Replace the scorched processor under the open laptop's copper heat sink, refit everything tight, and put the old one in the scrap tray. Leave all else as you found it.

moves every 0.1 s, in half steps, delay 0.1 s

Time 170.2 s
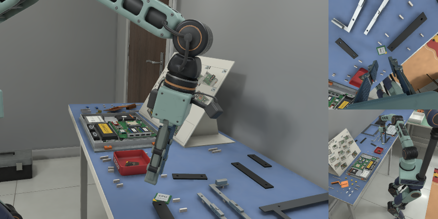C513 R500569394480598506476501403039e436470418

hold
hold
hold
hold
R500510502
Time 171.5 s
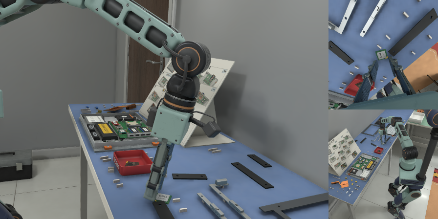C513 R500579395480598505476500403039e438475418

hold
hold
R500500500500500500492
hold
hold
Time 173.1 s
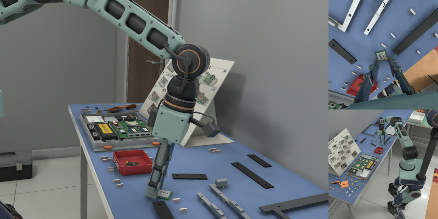C513 R500579398480598505476500403036e438474419

hold
hold
hold
R508500500
R515498498
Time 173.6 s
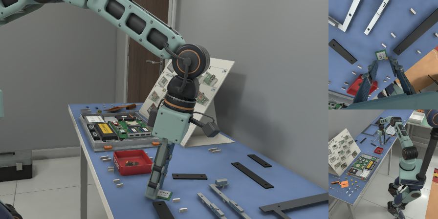C513 R501579398480598505476500403041e439475419

R517500496
R516500496
R511500497
hold
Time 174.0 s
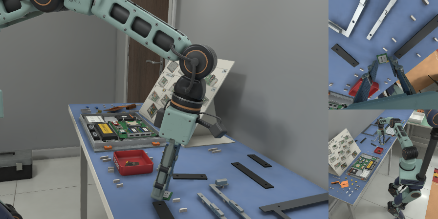C513 R504579397480598505476500403041e440479420

R502500500
hold
hold
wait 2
R500502498500502500500
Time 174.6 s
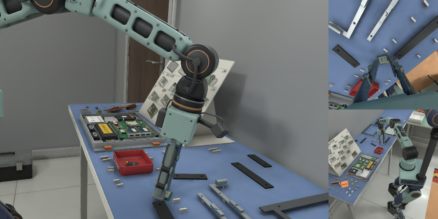C513 R505579397480598505476500403041e440479420

R500504498500504500500
R500504498
R500502500500502500500
hold
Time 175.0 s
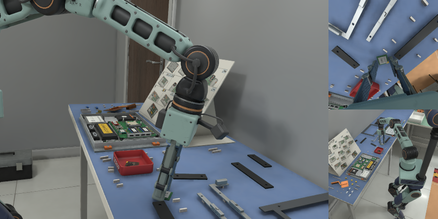C513 R505580397480598505474500403041e441480420

hold
R500502500500500500490
hold
hold
hold
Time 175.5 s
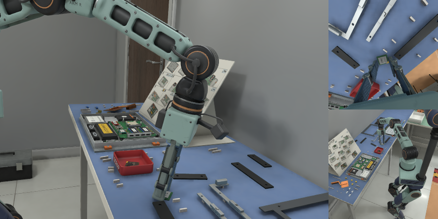C513 R505580397480598505474500403034e441480420

hold
hold
R500488500
R500474500500502500500
R498450508500508500500
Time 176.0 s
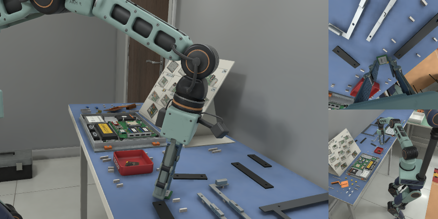C513 R505577397480598505473500404034e440478420

R493438519500514500500
R488436548500520500500
R481448576500524500500e471424524
R477472591500522500500
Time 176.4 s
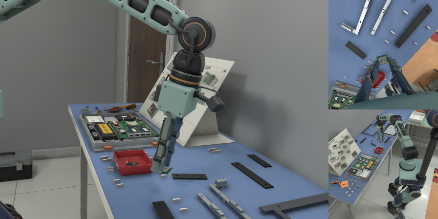C513 R502564407482598508460500408034e435464424

R475490597500520500500
R474498601500518500500
R474500603500518500500
R474500601502520499500
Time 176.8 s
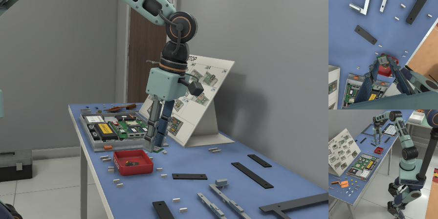C513 R497563429484598509447499415034e431452433

R474500601502520499500
R474498603502518500500
R476500603502518500500
R476500601500518500500
